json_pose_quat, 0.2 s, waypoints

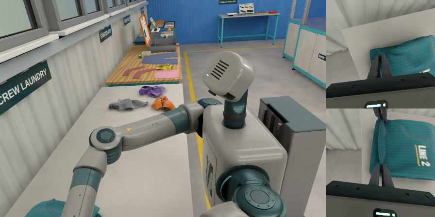R 638 220 889, 49 -24 -84, -29 -95 10, 8. L 837 177 889, 24 -39 -89, -32 -90 31, 8. Base. Camera 271 583 1632, -1 -89 -46, -100 5 -6
{"right": {"position": [0.638, 0.220, 0.889], "rotation": [0.090, 0.950, -0.125, 0.272], "gripper": 0.008}, "left": {"position": [0.837, 0.177, 0.889], "rotation": [0.180, 0.962, -0.135, 0.153], "gripper": 0.008}, "base": [0.000, 0.000, 0.000]}

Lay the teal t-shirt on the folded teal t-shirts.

{"right": {"position": [0.639, 0.223, 0.886], "rotation": [0.087, 0.950, -0.125, 0.274], "gripper": 0.005}, "left": {"position": [0.838, 0.181, 0.886], "rotation": [0.178, 0.963, -0.135, 0.153], "gripper": 0.005}}
